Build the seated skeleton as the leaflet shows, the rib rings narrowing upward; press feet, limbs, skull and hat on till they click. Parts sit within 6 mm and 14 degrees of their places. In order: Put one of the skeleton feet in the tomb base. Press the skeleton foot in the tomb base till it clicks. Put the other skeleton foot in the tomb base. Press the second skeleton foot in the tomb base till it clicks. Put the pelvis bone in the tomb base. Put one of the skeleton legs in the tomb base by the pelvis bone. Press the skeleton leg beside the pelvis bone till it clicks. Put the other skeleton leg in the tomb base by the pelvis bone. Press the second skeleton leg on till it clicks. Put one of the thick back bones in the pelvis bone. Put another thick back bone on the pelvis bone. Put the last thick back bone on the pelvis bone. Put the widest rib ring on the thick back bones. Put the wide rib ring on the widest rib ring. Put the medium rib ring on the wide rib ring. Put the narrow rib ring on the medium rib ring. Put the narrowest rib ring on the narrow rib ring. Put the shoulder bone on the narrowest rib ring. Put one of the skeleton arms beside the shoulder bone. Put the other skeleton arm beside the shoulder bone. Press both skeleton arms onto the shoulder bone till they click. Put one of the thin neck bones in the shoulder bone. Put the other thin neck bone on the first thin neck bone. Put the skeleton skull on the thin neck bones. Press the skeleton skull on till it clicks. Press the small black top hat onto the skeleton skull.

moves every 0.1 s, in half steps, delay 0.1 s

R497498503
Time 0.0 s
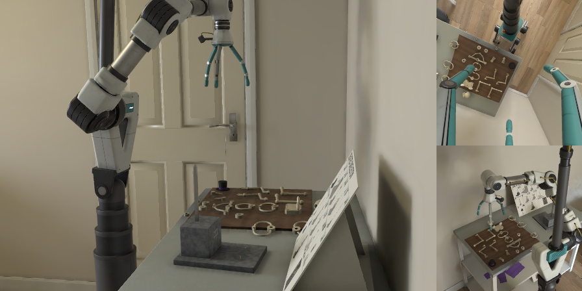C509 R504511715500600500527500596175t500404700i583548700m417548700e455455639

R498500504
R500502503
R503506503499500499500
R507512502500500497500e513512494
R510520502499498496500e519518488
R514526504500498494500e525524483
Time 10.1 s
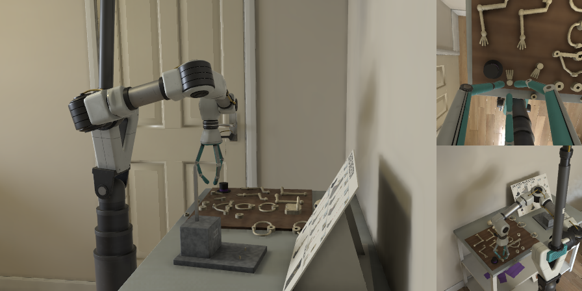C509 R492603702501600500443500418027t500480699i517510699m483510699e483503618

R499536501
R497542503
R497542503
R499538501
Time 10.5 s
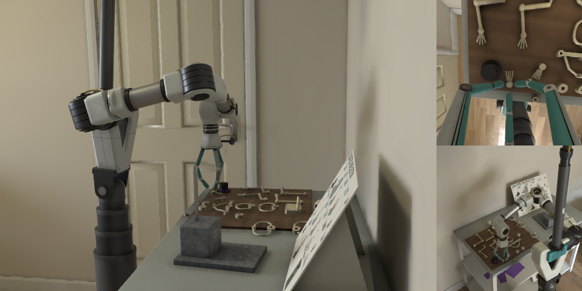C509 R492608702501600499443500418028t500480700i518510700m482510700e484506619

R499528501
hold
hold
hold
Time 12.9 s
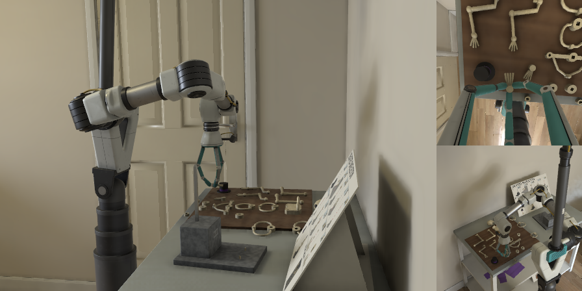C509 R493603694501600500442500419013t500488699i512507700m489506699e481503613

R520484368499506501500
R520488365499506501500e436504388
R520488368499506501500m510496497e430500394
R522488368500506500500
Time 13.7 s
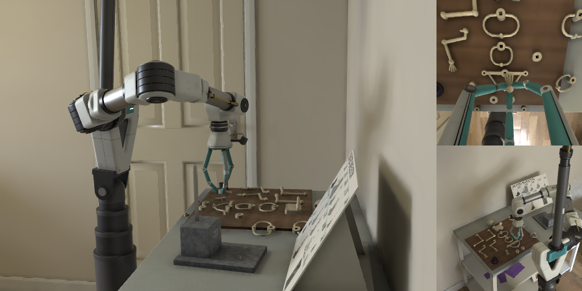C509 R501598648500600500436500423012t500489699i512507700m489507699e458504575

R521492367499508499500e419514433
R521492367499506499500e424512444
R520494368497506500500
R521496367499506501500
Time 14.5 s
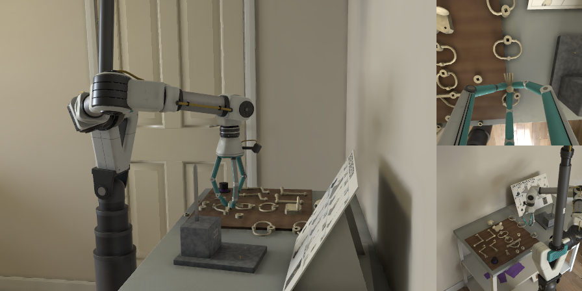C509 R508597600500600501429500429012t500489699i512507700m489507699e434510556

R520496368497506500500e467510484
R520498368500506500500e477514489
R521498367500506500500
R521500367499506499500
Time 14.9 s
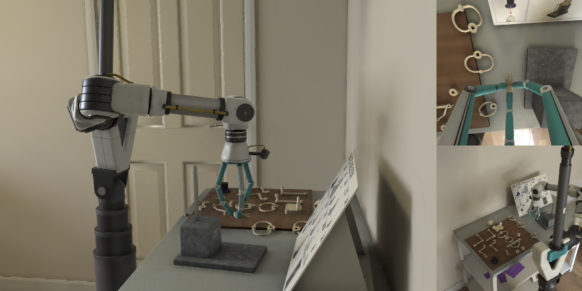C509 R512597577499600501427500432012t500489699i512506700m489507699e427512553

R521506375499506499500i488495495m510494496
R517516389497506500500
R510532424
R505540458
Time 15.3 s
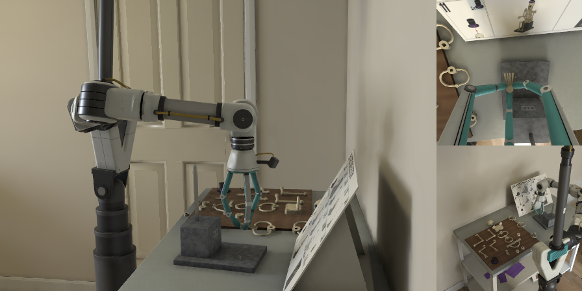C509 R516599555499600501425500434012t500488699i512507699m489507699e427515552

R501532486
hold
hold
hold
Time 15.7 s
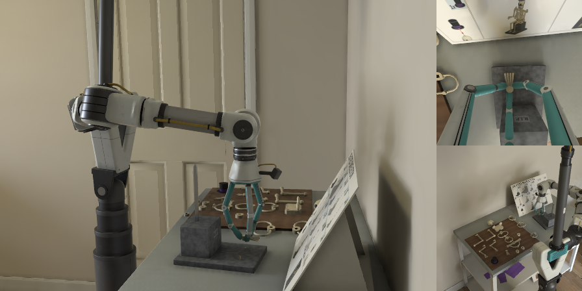C509 R516604552499600500424500435012t500488699i512507699m489507699e428517552

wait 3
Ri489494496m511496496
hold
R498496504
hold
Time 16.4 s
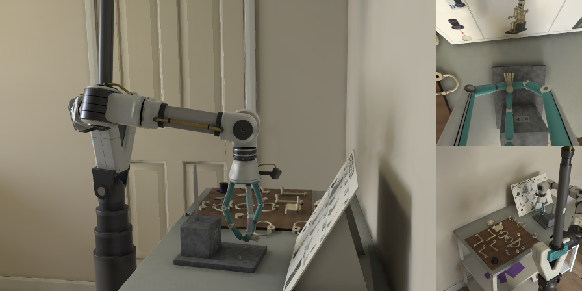C509 R516605552499600500424499435012t500489699i512507699m489507699e428517552

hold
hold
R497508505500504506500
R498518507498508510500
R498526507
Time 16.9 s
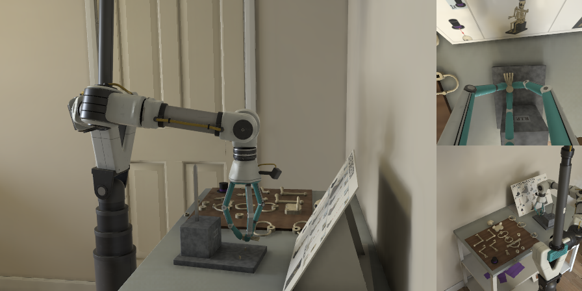C509 R516605552499600500424499435012t500489699i512507699m489507699e428517552

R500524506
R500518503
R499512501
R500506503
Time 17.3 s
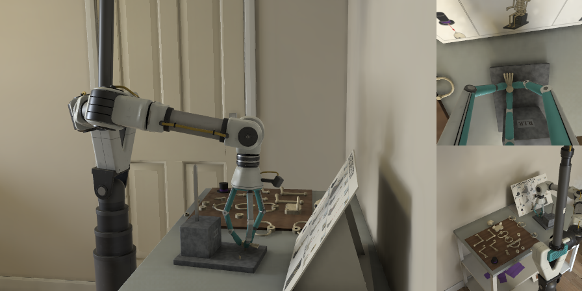C509 R516609552495600499422496437012t500489699i512507699m489507699e431519553

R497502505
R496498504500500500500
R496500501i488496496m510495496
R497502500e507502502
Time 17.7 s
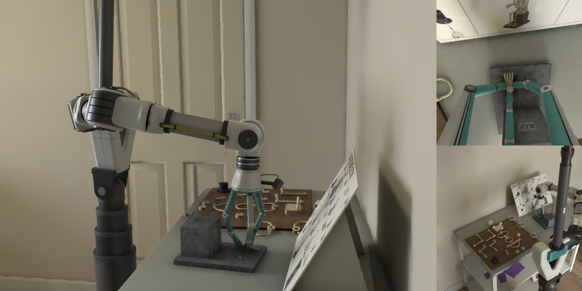C509 R516611553495600499422496437012t500488699i512507699m489507699e431519553

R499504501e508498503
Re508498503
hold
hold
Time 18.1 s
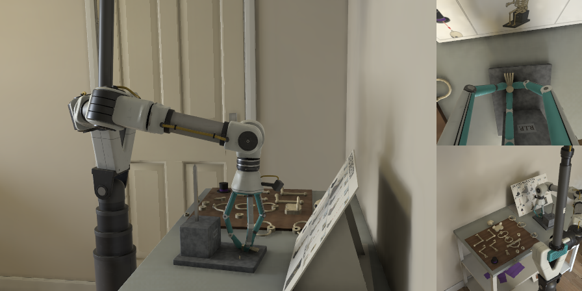C509 R516611552495600499422495437013t500488699i512507699m489507699e432519554

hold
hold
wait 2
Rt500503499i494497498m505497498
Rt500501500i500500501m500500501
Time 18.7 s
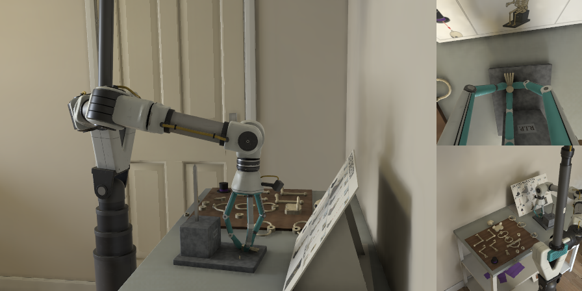C509 R516612552495600499422496437013t500488699i512507699m489507699e432519554

Rt500499500i501501500m499501500
Rt500498500i501501500m499501500
Rt500498499i501501499m498501499
Rt500497500i502501500m498501500
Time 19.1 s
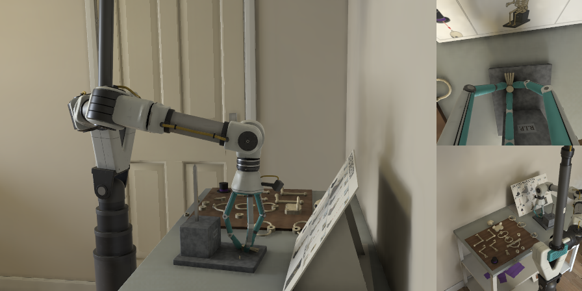C509 R516611552495600499422495437016t500487699i513508700m487508699e432519554

Rt500494500i504502500m496502500
hold
Rm497501500
hold
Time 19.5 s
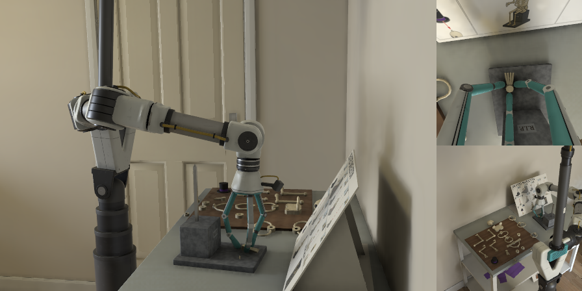C509 R516611552495600499422495437025t500481699i517510700m484510699e432519554

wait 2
R498490504
R498482504
R497476503
R499474501
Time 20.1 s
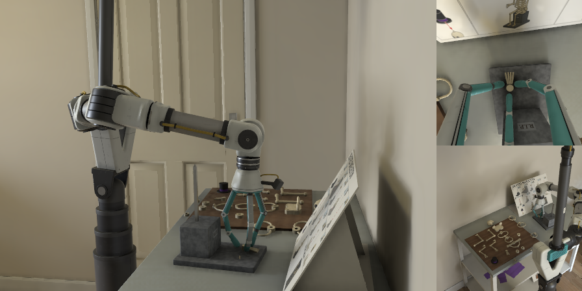C509 R516610552495600499422495437027t500480699i517511700m483510699e432518554

R499478501
hold
R498492504
hold
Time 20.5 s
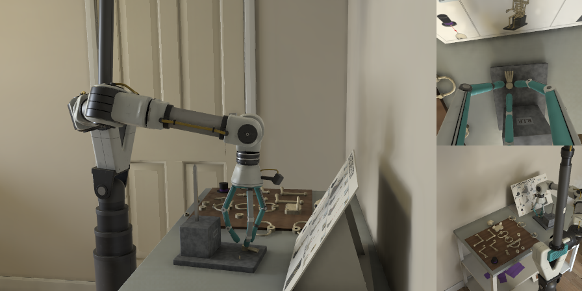C509 R516607552495600499422496437027t500480699i517511700m483510699e431517554

hold
R499496501500500494500t500504500i496497500m504498500
R497496500502498490500
R496496498502498490500i496497500
R496498501t500504500i496497500m504498500
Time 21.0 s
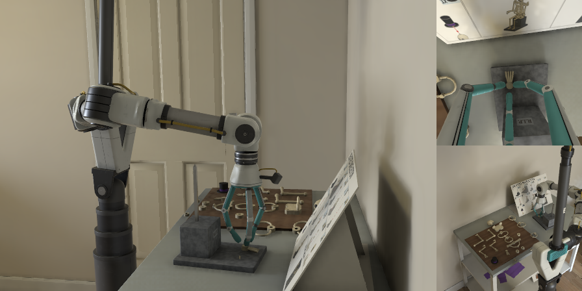C509 R516607552498600500422498437020t500484699i514508700m486508699e430517553

Ri496498500
Rt500504500i495498500m504498500
R499498501t500504500i495498500m504498500
R499498501i496497500m504498500
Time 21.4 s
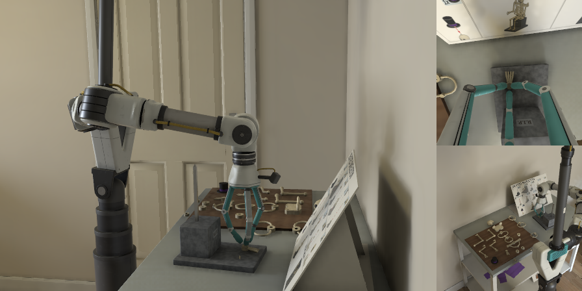C509 R516607552500600500423500437010t500488699i509505700m490506699e428518552

R499502501t500504500i496497500m504498500
R498506504t500504500i496497500m503498500
R497512503i496498500m503498500
R496518501499500501500t500504500m504497500
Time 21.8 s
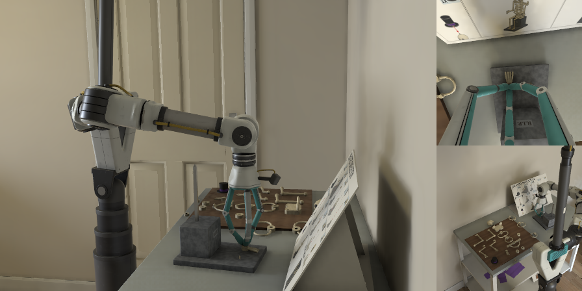C509 R516608552500600500423500437001t500493699i505503700m494504699e428518552

R492526499500500503500t500504500
R492538499t500501500i498499500m502499500
R489546496501500504500t500507497i490495496m509495496
R489552496t500513494i482490492m517490492
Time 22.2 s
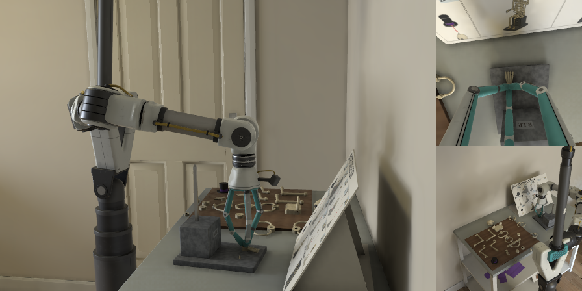C509 R516609552500600500423500437000t500494699i505502699m494503699e428518552

R489552496501500507500t500517493i477487490m522488490
hold
R488550495
hold
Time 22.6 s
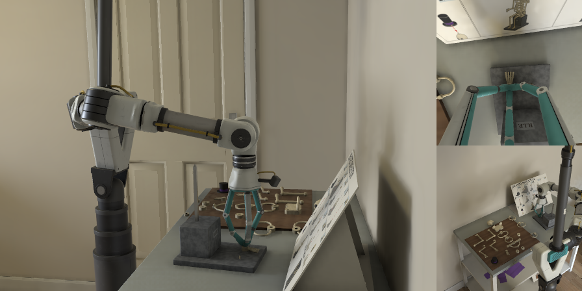C509 R516609552499600501422500437000t500495697i503502697m496503698e429519553

hold
R490534498498500504500t500513496i482490493m517490493
R493518501499500501500t500502499i495497498m505497498
R496504501t500489501i509506501m492505501
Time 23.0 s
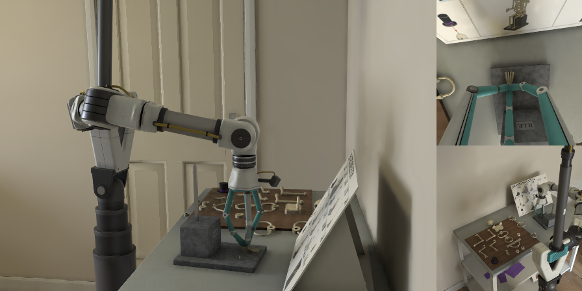C509 R516609552500600501422500437000t500495698i504502698m496503698e429519553

R497490503499498499500t500485502i514509502m487508502
R500466506t500485503m487508503
R501442513499496499500i512507502m489507502
R506428543500490500500t500499500i503502500m497502500
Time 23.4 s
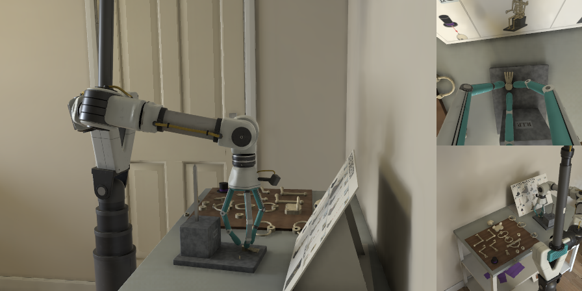C509 R516607552500600500423500436026t500480700i516510699m484510700e428519552

R514436576500484500500
R522458606499480501500i499499500m501499500e534474518
R528474622499478501500e545476524
R529486629500476500500
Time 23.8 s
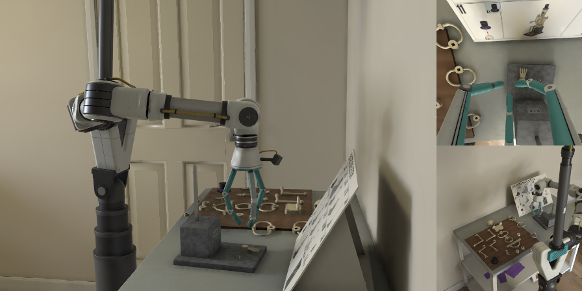C509 R519598565500600500429500429028t500480699i518511699m482511699e429514553

R529490632501474501500
R526494632501474501500
R526494632501474501500
R520492632501472499500
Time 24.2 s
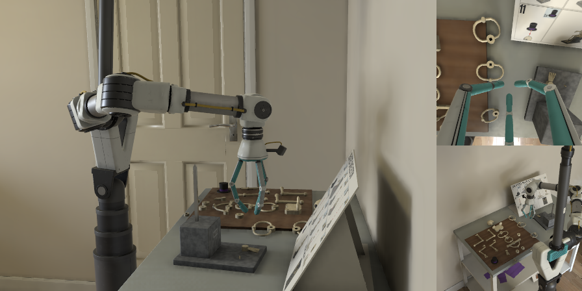C509 R524596587499600500441499419028t500480699i518510699m482510699e439511559

R516492633501472499500e556488539
R506494634500472500500
R500494633500472500500
R489494633500472500500
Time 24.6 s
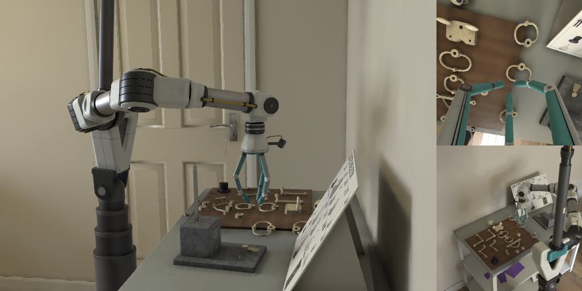C509 R527595610499600500455499411028t500480699i518510699m482510699e449509566

R480494632503472500500
R471494630501472501500e541490541
R464496628501472501500e537488542
R454496626500472500500
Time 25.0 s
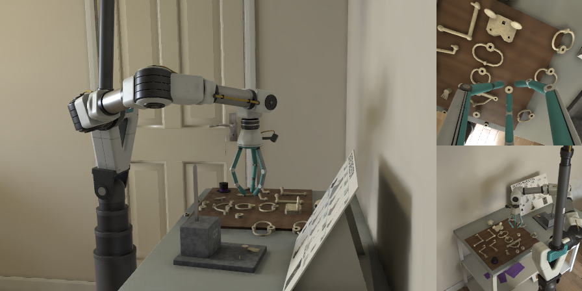C509 R523595632499600500471500404028t500480699i518510699m482510699e457507573

R447498624501472499500
R443498623501474499500
R441500621501474501500
R441500621501474501500
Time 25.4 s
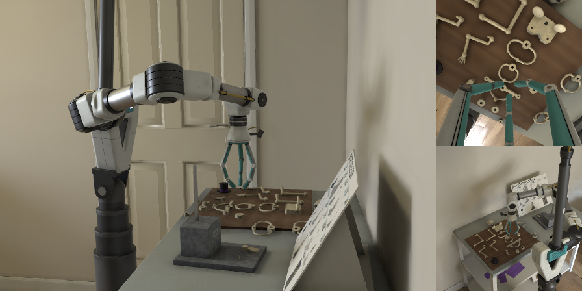C509 R515594654500600500487500401028t500480699i518510699m482510699e464504581

R443500620501476501500e542492559
R445508613500478500500e541494562
R451520599500480500500e539502562
R466536570500486500500
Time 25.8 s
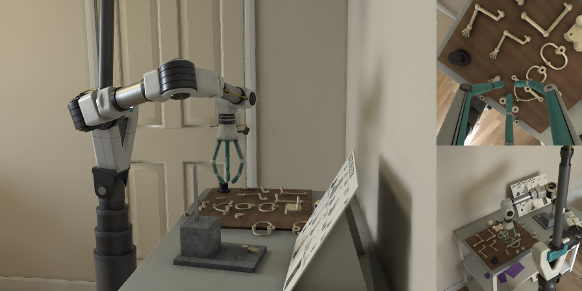C509 R505595674499600500501500400028t500480699i518510699m482510699e472503592

R482540537501490501500
R492530512
R496516504
hold
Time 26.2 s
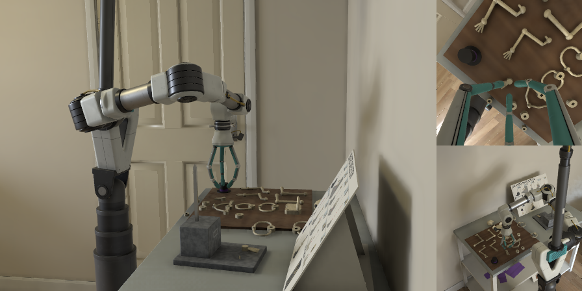C509 R502602680499600500507500400028t500480699i518510699m482510699e476505599

hold
R499500501
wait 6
R500500503
hold
hold
R499514501
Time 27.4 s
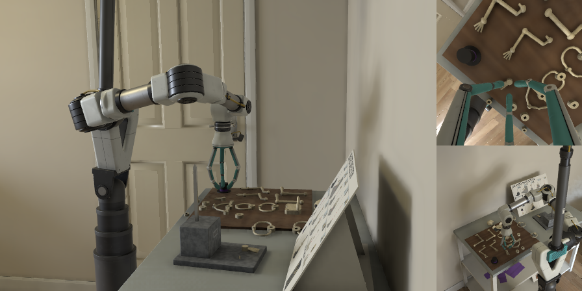C509 R502602680499600500507500400028t500480699i518510699m482510699e476506599

R497530503
R497542503
R497546503
R499540501
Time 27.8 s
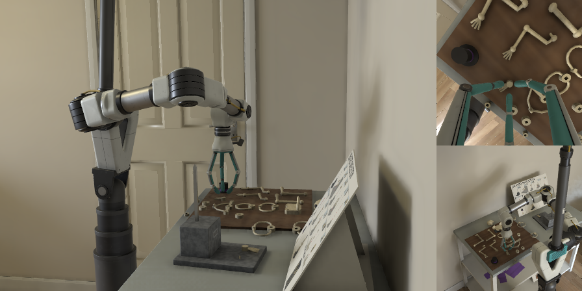C509 R502609680499600500507500400028t500480699i518510699m482510699e477510599

R499534501
R499522501
hold
hold
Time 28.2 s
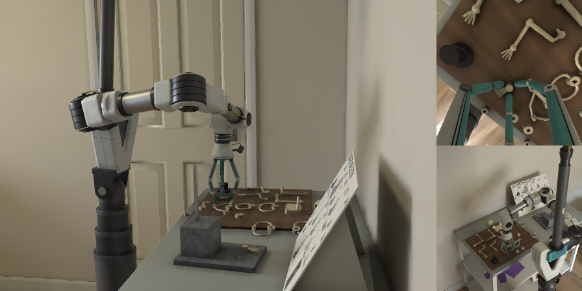C509 R502613680499600500507500400028t500480699i518510699m482510699e478512599

hold
Rt500505500i496498500m504498500
hold
Rt500505500m504498500
Rt500505500i497498500m504498500
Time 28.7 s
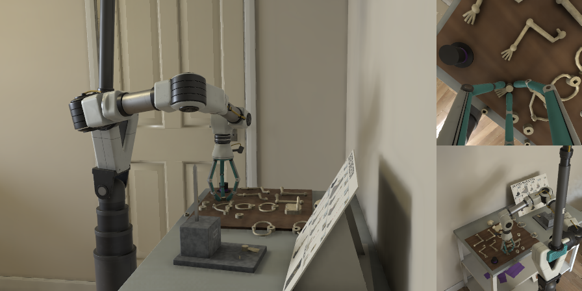C509 R502613680499600500507500400021t500484699i515509699m485509699e478512599

Rt500505500i497498500m504498500
Rt500505500i497498500m504497500
Rt500502499i497498499m503498499
Rt500506497i492495497m508495496
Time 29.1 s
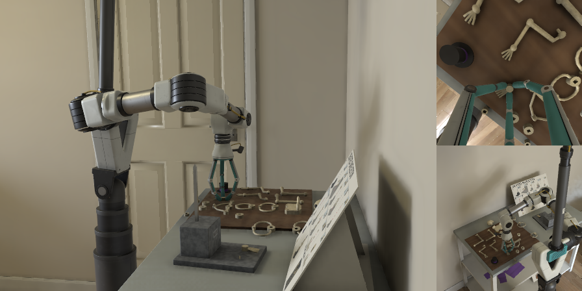C509 R501613680499600500507500400015t500487700i513508700m488507700e478512599

Rt500508496i490494495m511493495
Rt500508497i490494496m510494496
Ri491495497
hold
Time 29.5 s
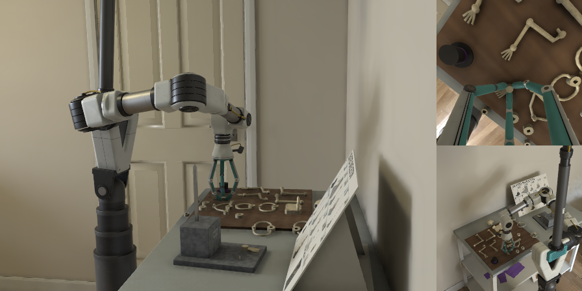C509 R501613680499600500507500400013t500488699i512507699m489507699e478512599

hold
R499474501500506500500
R499448496500512500500
R502428469499528499500e471458464
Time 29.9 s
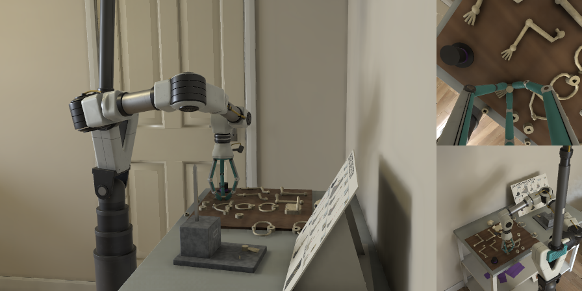C509 R502610680499600500504500400013t500488699i512507699m489507699e477511599

R503428436499542499500e455452443
R504440405500556500500
R504458384500564500500
R506470374500570500500
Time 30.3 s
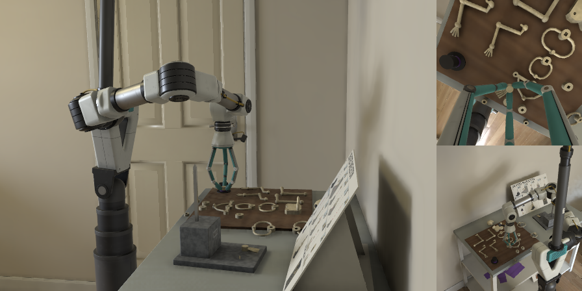C509 R502600668500600500480500402013t500488699i512507699m489507699e471504591

R508474370499574501500
R507472371499576501500e419490420
R507472371499578501500e415488425
R507472371497578500500
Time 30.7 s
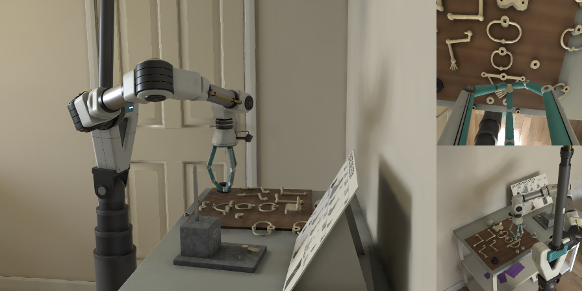C509 R504596645499600501440500420013t500488699i512507699m489507699e458503575

R507472371497580500500
R508474373497580500500
R508474373499582501500
R506474374499582501500e426504456
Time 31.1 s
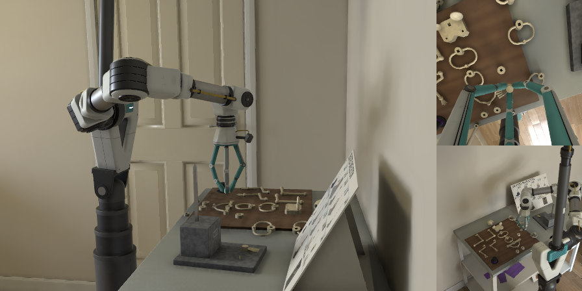C509 R506591620499600501407500463013t500488699i512507699m489507699e440502562

R508474373499582501500e433504463
R506474374497582500500e438504469
R508478373497582500500e444508472
R507484371497582500500e450508477
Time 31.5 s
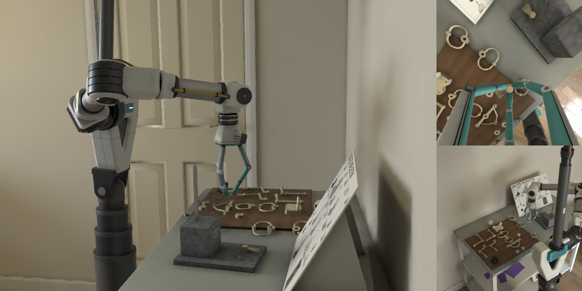C509 R507587600500600501400499506013t500488699i512507699m489507699e431502557

R508490370500582500500
R505500370500580500500
R507506369499578501500
R507516371497576500500
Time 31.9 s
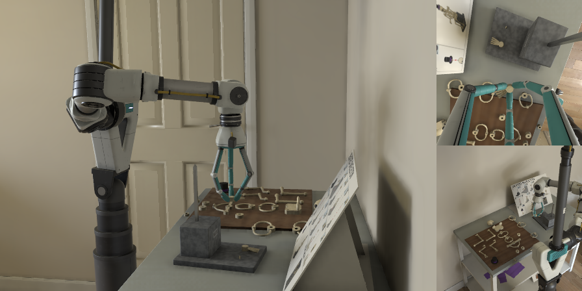C509 R508586577500600502415499553013t500488699i512507699m489507699e423504553

R508522373497576500500e489534488
R506530374497574500500
R505538376497570500500
R506550388499564499500t500506498i490494496m509493496
